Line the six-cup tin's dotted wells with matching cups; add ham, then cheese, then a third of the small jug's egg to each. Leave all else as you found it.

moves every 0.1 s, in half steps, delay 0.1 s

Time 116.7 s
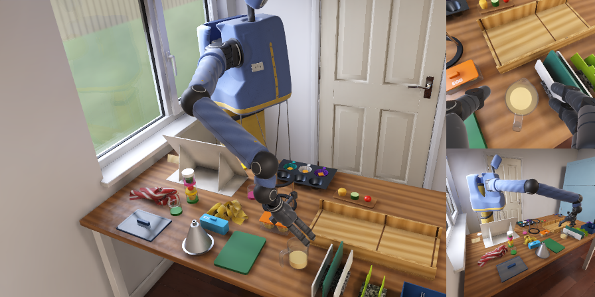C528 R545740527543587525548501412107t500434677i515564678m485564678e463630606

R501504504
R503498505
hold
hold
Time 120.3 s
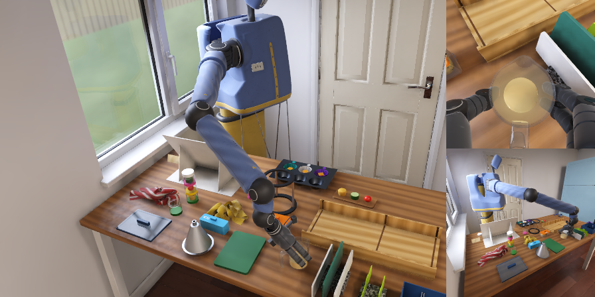C528 R544765527545587521541500409071t500453676i515547678m485545678e465646607

R500464506
R501454509500496500500
R505446516499492502500e515468492
R510442522499488502500e514462496
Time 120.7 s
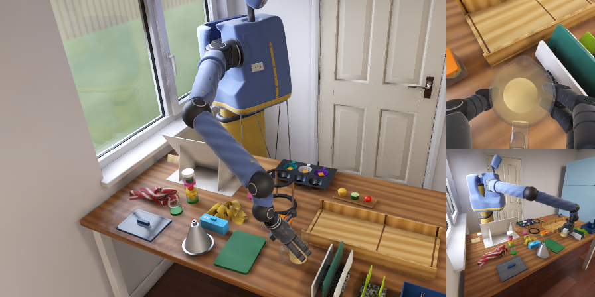C528 R545756529544587522544500410070t500453676i515547678m485545678e462640607

R512436529497484503500e513462492
R514436536497480503500e516460495
R518436543496474505500
R522440551496468507500
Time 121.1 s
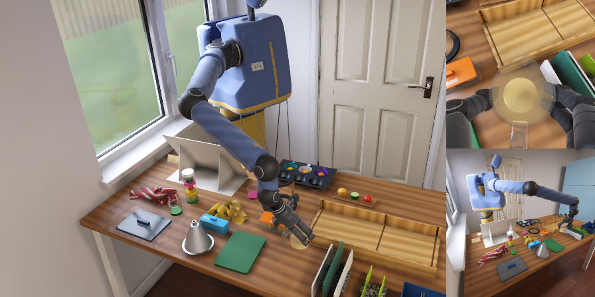C528 R547744534540588525554499416070t500453676i515547678m485545678e460632606

R528446557496464507500
R529452561496462507500
R530458564496462507500
R528460563494460506500
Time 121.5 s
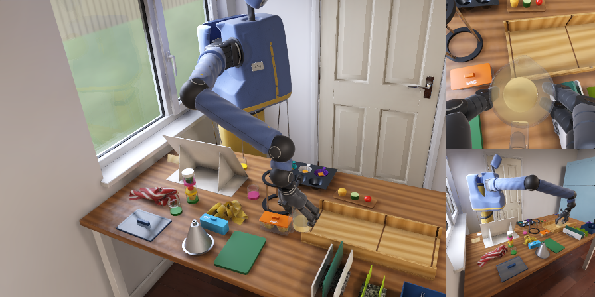C528 R553733548526591531577499436070t500453676i515547678m485545678e464619606

R528466563492460504500e536460499
R528472565494462505500e538460499
R530476566494462505500
R530480564493462502500
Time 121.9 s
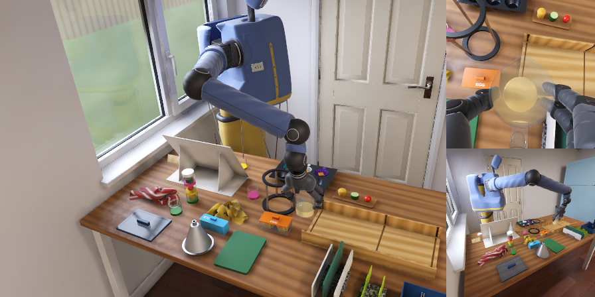C528 R559727562514594531593498462070t500453676i515547678m485545678e469610606

R528488563491462501500
R528492563491460501500
R528492563492460500500
R528494563492462500500
